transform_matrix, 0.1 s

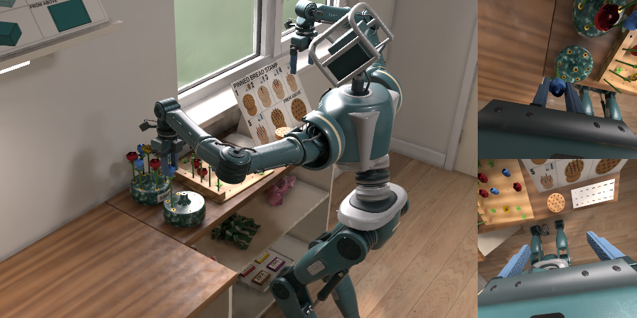R 331 -160 390, 0 0 -100, 0 -100 0, 110. L 410 474 222, 1 0 -100, 0 -100 0, 29. Base. Camera -733 1637 1229, 52 -69 -51, -80 -61 1
right matrix: 1.000 -0.001 -0.001 0.331 -0.001 -1.000 0.001 -0.160 -0.001 -0.001 -1.000 0.390; gripper: 0.110
left matrix: 1.000 -0.003 0.008 0.410 -0.003 -1.000 0.000 0.474 0.008 0.000 -1.000 0.222; gripper: 0.029
base: 0.000 0.000 0.000

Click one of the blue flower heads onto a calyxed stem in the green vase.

right matrix: 1.000 -0.001 -0.001 0.331 -0.001 -1.000 0.001 -0.159 -0.001 -0.001 -1.000 0.390
left matrix: 1.000 -0.002 0.009 0.411 -0.002 -1.000 -0.001 0.470 0.009 0.001 -1.000 0.218; gripper: 0.001
